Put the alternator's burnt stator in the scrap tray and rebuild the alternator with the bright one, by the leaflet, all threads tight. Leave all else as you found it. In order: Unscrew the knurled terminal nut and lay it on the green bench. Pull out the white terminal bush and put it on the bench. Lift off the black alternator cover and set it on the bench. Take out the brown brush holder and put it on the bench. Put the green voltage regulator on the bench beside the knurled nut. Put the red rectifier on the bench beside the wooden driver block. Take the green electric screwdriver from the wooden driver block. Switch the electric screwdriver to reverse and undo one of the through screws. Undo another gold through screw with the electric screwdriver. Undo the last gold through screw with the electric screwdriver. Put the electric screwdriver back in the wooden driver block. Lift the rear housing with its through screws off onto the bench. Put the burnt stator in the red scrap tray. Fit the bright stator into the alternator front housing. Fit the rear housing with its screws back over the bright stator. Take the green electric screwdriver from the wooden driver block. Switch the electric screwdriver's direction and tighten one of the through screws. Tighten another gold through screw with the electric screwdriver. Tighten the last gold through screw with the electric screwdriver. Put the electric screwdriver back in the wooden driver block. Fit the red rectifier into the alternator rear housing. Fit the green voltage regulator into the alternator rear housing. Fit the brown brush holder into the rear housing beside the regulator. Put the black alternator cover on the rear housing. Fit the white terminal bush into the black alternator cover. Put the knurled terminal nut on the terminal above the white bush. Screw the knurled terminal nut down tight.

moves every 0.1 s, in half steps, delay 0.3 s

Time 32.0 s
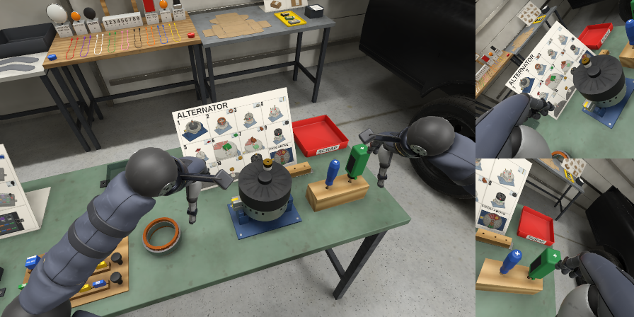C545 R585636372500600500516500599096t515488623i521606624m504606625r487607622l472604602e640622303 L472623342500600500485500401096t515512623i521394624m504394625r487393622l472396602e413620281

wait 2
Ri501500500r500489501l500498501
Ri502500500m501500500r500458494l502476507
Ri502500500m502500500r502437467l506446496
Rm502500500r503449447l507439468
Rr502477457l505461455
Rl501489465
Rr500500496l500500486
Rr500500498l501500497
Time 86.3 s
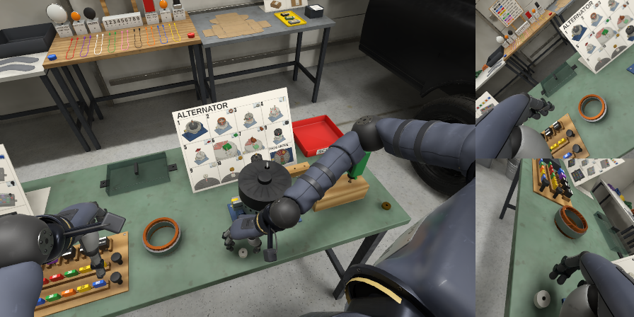C545 R495685344500600500403500524056t515511624i524582625m506582625r490540566l479539560e581617388 L428620314500600500525500403096t515512623i521394624m504394625r487393622l472396602e450582213

R506400513499498498500e503438524
R515408529499494498500e523438531
R524416547500490500500e543438533
R532434566500486500500
R539452576500484500500
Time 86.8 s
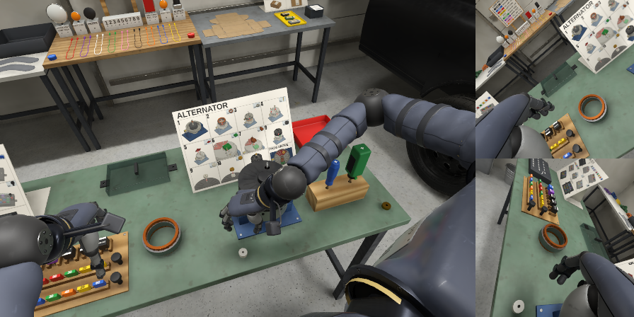C545 R496658347500600500403500522056t515511625i524582625m506582625r490540566l479539560e582601395 L428621314500600500525500403096t515512623i521394624m504394625r487393622l472396602e450582213

R541466586499482498500
R543474590499480498500
R542482588500482500500
R540490582500484500500e571474507
R529510556500488500500
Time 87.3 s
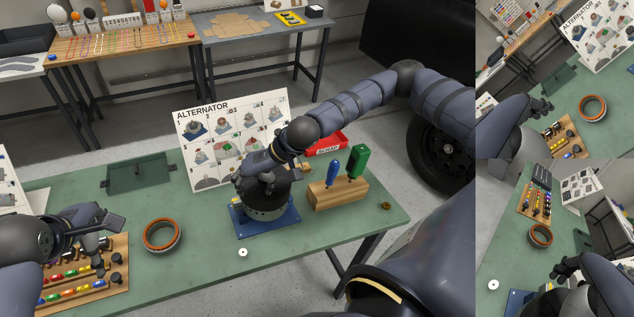C545 R507646368501600500400501507056t515511625i524582625m506582625r490540566l479539560e603589402 L428620314500600500525500403096t515512623i521394624m504394625r487393622l472396602e450582213

R512534526
R502546506
R498538501
R499522498
hold
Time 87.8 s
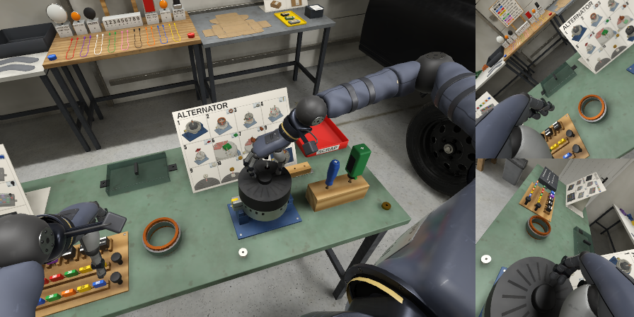C545 R513650381500600500400500498056t515511625i524582625m506582625r490540566l479539560e613589403 L428620314500600500525500403096t515512623i521394624m504394625r487393622l472396602e450582213

Ri499501500
hold
Rt500502500i500498500m500498500
Rt500505500i500495500m500495500
hold
Ri500495500m500495500
Rt501505500i500495500m500495500
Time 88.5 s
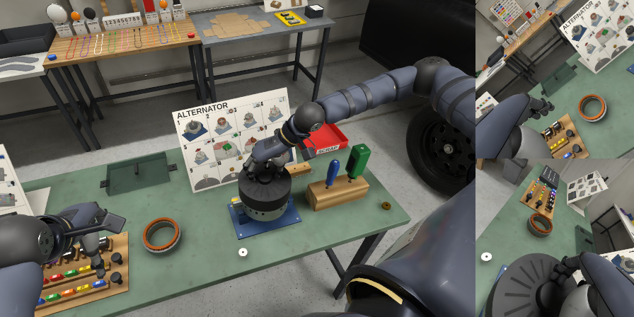C545 R513652381500600501400500498055t515511624i524582625m506581625r490540566l479539560e613591403 L428620314500600500525500403096t515512623i521394624m504394625r487393622l472396602e450582213

Ri500495500
Rt500505500i500495500m500495500
Rt500505500i500495500m500495500
Rt500505500i500495500
Rt500505500i500494500m500501500
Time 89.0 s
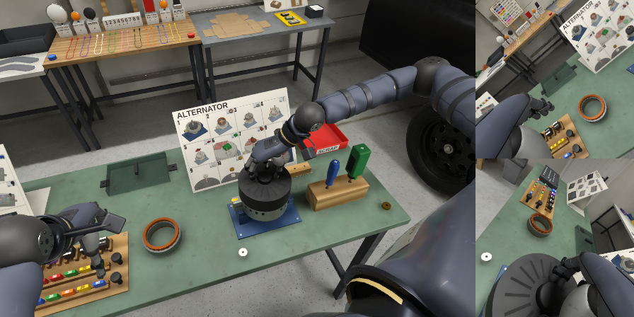C545 R513652381500600501400500498044t515515625i524576625m506573625r490540566l479539560e613591403 L428620314500600500525500403096t515512623i521394624m504394625r487393622l472396602e450582213

Rt500506500i500497500m500501500
Rt500506500i500499500
Rt500506500
Rt500507500
hold
